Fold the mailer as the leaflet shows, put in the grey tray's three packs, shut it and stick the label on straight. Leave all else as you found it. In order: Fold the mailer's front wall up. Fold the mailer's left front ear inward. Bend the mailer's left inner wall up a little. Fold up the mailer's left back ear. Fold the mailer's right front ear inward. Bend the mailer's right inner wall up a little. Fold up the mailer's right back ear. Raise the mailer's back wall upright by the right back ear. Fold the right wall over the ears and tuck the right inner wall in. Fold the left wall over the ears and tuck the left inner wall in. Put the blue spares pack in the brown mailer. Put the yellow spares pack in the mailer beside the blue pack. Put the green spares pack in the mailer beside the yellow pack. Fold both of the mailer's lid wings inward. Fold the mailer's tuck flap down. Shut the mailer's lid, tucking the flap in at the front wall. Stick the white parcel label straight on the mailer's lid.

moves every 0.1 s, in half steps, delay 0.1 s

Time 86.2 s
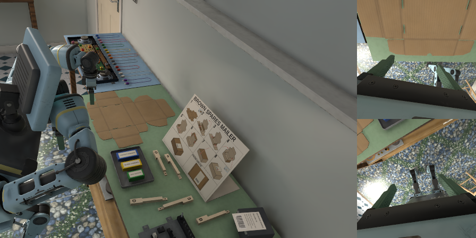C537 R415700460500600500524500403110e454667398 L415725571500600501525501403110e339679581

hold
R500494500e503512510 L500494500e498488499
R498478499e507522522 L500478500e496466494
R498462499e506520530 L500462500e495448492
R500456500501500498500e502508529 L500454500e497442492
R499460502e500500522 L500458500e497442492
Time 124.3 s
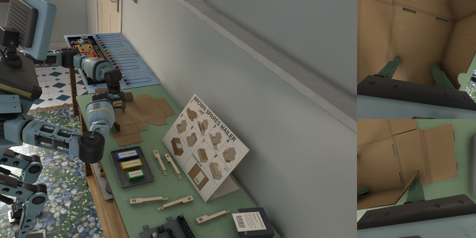C537 R453749537525596514544501410000e444700452 L446752577509598481411500454083e374700623

R498492572501498520500
R475498559500498522500
R459506544501498515500
R452512531502498507500
R459514518
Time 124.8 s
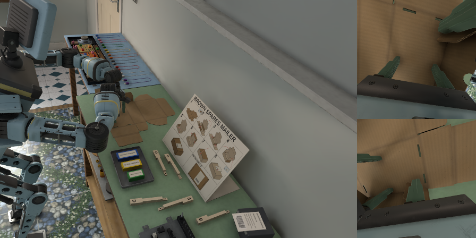C537 R448748552510598515544509411000e445701467 L446752577509598481411500454083e374700623

R478512507502500501500
R521496502500500500500e501488496
R560480500498500499500
R575464495496502499500
R566460489494502500500
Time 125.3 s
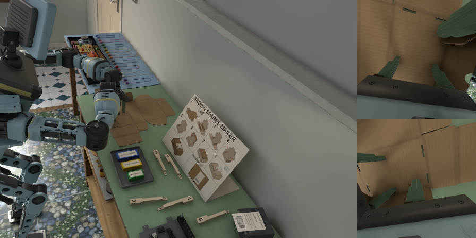C537 R451746553511598515544509411000e445700469 L446752577509598481411500454083e374700623

R554460489
R545468483497500501521
R547488451496500505500
R552508415496500511535
R556518399496500516500e498504428
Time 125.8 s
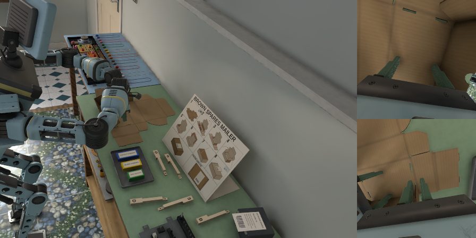C537 R464738545508599511544506410026e446695466 L446752577509598481411500454083e374700623

R553520400495500518517e494498431
R545518417495500513500e494502448
R534514438496500509500e495502464
R521508467e496502481
R511504489
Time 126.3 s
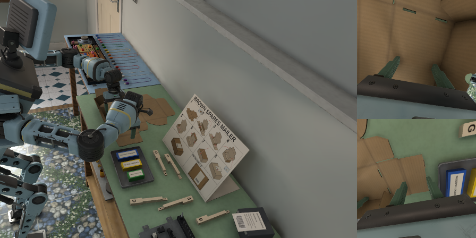C537 R475741523497600508543509410050e444696450 L446752577509598481411500454083e374700623

hold
R503504503499500502500
hold
hold
R506528500
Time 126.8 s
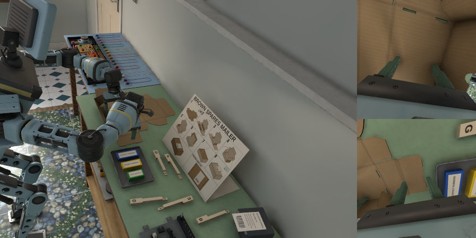C537 R475741522496600508543509410050e444696450 L446752577509598481411500454083e374700623

R507552498
R505560498
R503552503
R499532515
R495512524
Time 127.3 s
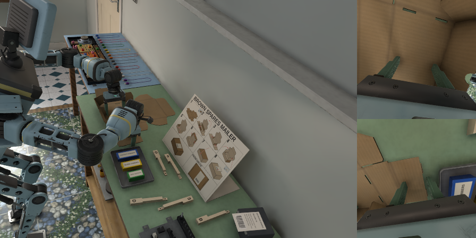C537 R475752522496600508543509410051e444701449 L446752577509598481411500454083e374700623

R493508523
R496504516
R496494516
R495484518
R494470521504498501500
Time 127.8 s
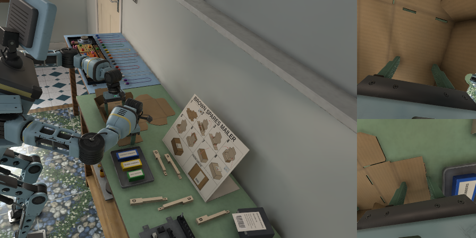C537 R474752524497600506542507410052e444701452 L446752577509598482411500454083e374700623

R492464527
R488462536
R483464543e505478521
R480470552
R480478552
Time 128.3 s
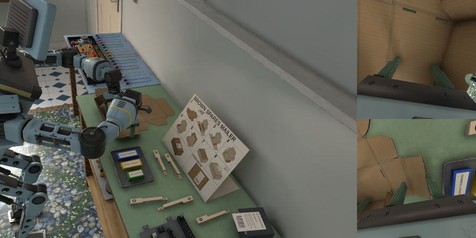C537 R472740528498600506542506410052e445696455 L446752577509598482411500454083e374700623

R492484531
R513488509
R542492518
R563498541
R571506555
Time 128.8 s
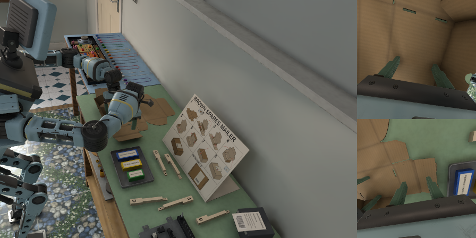C537 R475736535497600508543508410050e446694461 L446752577509598481411500454083e374700623

R567508554
R556508545500500500500
R543506534
R525506518
R512504507
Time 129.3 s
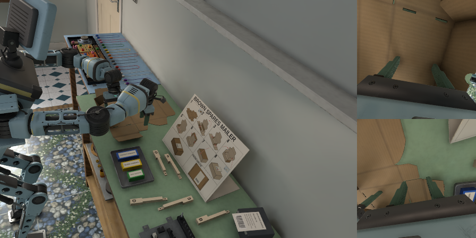C537 R489736546496600508543509410050e444692482 L446752577509598481411500454083e374700623

hold
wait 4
R504506501
hold
hold
hold
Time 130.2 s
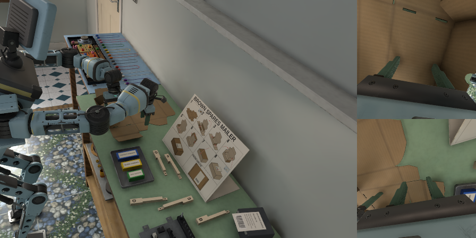C537 R489737546497600508543509410050e444692483 L446752577509598481411500454083e374700623

R500538511
R497570518499498502500e495528513
R495584519e494534515
R498572516e494528510
R495548518
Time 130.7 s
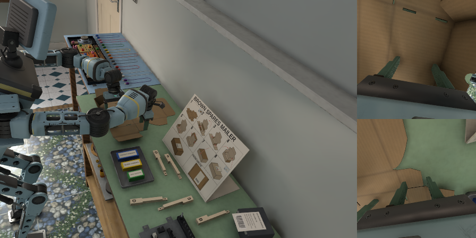C537 R488750550496600507544508410050e443697485 L446752577509598481411500454083e374700623

R494518521
R494510521
R495506519
R497498514
R496484516
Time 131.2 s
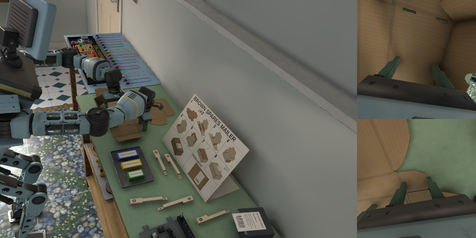C537 R487752552497600506543506410052e442698488 L446752577509598482411500454083e374700623

R494468521506498502500
R491460529507498503500
R486458535518498505500
R482460542529500507494
R479478548541502505500
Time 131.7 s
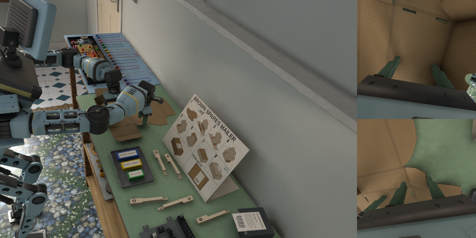C537 R486742555496599513543513411052e442695488 L446752577509598482411500454083e374700623

R477498553544502502481
R470524566536504497500
R467550575523504492490
R473576558507504492500e495534507
R489584528494504493500
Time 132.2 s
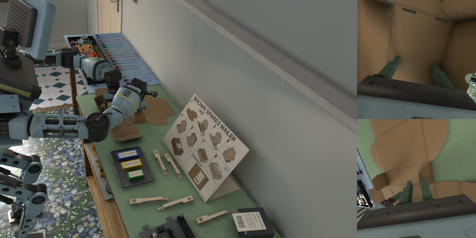C537 R478740569502593538542533416024e444699480 L446752577510598481411500454083e374700623

R494544526494500493500
R495538519493500495500
R502498507494500498500
R507454492496500500505
R516428480492498499500
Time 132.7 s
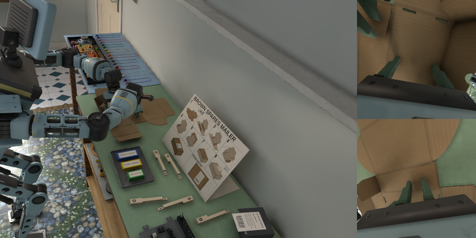C537 R477747572507594532542527413024e443702485 L446752577509598481411500454083e374700623

R524426471485498501500
R535448471476498501500
R542474473467498502500
R544492476464498503500
R539498481469498503500
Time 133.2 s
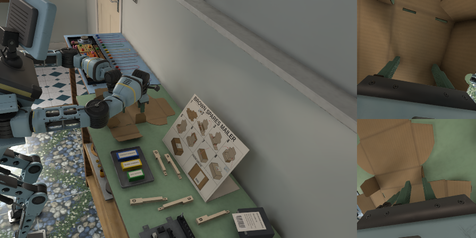C537 R484732565506599513544509411029e441690492 L446752577509598481411500454083e374700623

R526502489482500502500
R512502496494500500500
hold
hold
hold
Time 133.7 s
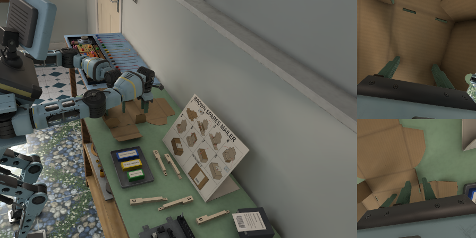C537 R488731562505600502544500410029e436686503 L446752577509598481411500454083e374700623

R506532502499500502497
R506556502499500504500
R504562501499500504497
R503548503
R504532501500500500497
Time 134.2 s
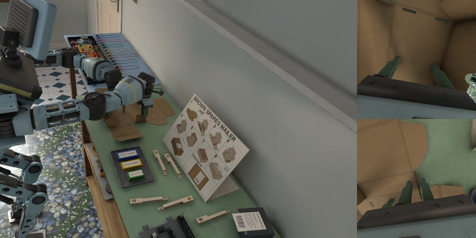C537 R488741563503600501544500410023e436691505 L446752577509598481411500454083e374700623

hold
R504504501500500500497
R504504501
R504504501499500502497
hold
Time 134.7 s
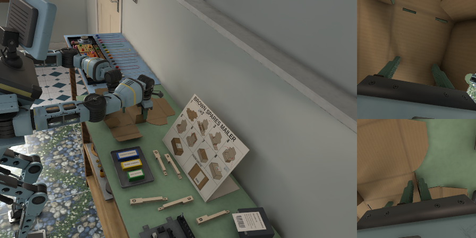C537 R488743562504600501544500410014e436693504 L446752577509598481411500454083e374700623

R504504501500500500497
hold
R506504500500500500497
hold
R504504501499500502497
